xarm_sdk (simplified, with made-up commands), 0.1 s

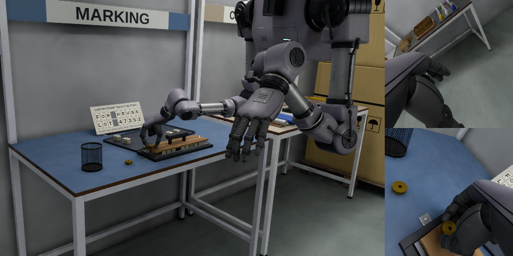R 375 -359 54, 1 1 -100, 73 -69 0, 22, tips 12 29 123, 22 62 125, 5 69 125, -12 43 56, -28 40 50. L 380 331 260, 1 0 -100, -91 -42 -1, 96, tips 15 12 123, 26 -105 124, 5 -106 125, -16 -106 122, -40 -102 103. Base. Camera 812 952 501, -41 -87 -26, -91 41 5
right.set_servo_cartesian([374.7, -358.7, 53.8, 179.9, -0.6, 46.7])
right.set_gripper_position(195)
right.move_thumb(12.2, 28.7, 123.4)
right.move_index(21.8, 62.4, 124.7)
right.move_middle(5.0, 69.0, 125.4)
right.move_ring(-11.8, 43.0, 55.5)
right.move_little(-27.8, 40.2, 50.4)
left.set_servo_cartesian([380.3, 330.7, 260.5, -179.7, 0.0, -65.0])
left.set_gripper_position(850)
left.move_thumb(15.0, 12.0, 123.1)
left.move_index(25.9, -105.4, 124.4)
left.move_middle(5.0, -106.2, 125.3)
left.move_ring(-16.1, -106.3, 121.7)
left.move_little(-39.7, -102.0, 103.2)
base.move(0.0, 0.0, 0.0)

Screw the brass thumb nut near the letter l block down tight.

right.set_servo_cartesian([373.3, -359.2, 53.5, 180.0, -0.5, 46.5])
right.set_gripper_position(235)
right.move_thumb(12.2, 25.7, 123.4)
right.move_index(21.9, 65.6, 124.8)
right.move_middle(5.0, 72.0, 125.5)
right.move_ring(-11.7, 43.0, 55.5)
right.move_little(-27.6, 40.3, 50.3)
left.set_servo_cartesian([379.9, 330.5, 260.3, -179.7, 0.0, -65.0])
left.move_thumb(15.0, 11.9, 123.1)
base.move(0.0, -0.1, 0.0)
